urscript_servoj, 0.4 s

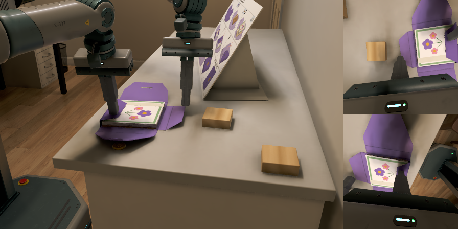R joints 88 47 -89 115 94 -78 -26, 545 -170 853, -1 24 -97, -100 -6 0, 0. L joints 105 -4 -125 56 -45 60 137, 726 -105 857, 0 -25 -97, -100 -5 1, 0. Torso joints 600. Base. Camera 848 -934 1224, -17 88 -44, 98 18 -2
servoj([1.5334, 0.8212, -1.5469, 2.0051, 1.6463, -1.3549, -0.4543]) # right
rq_move(255) # right
servoj([1.8260, -0.0631, -2.1868, 0.9704, -0.7850, 1.0487, 2.3902]) # left
rq_move(255) # left
set_torso([0.600])
set_base([0.000, 0.000, 0.0000])

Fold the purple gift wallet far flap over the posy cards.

servoj([1.5297, 0.8215, -1.5495, 2.0063, 1.6397, -1.3515, -0.4535]) # right
rq_move(254) # right
servoj([1.7824, -0.0812, -2.1940, 0.9165, -0.7964, 1.0387, 2.3666]) # left
rq_move(254) # left
